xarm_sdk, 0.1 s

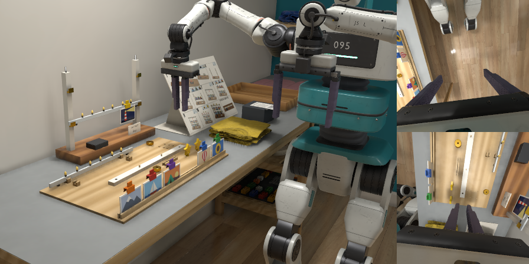R 259 -502 170, -10 -1 -100, 1 -100 1, 23. L 440 -5 262, 0 0 -100, 0 100 0, 128. Base. Camera 1504 334 574, -81 -49 -31, -53 85 3
right.set_servo_cartesian([258.5, -501.6, 169.6, 179.3, 5.5, 0.5])
right.set_gripper_position(152)
left.set_servo_cartesian([440.1, -5.0, 262.3, 180.0, 0.0, -180.0])
left.set_gripper_position(850)
base.move(0.0, 0.0, 0.0)

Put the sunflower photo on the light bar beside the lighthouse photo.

right.set_servo_cartesian([256.6, -453.8, 160.6, 179.7, 6.5, 0.5])
left.set_servo_cartesian([440.4, -5.1, 262.1, 180.0, 0.0, -180.0])
base.move(0.1, 0.0, 0.0)
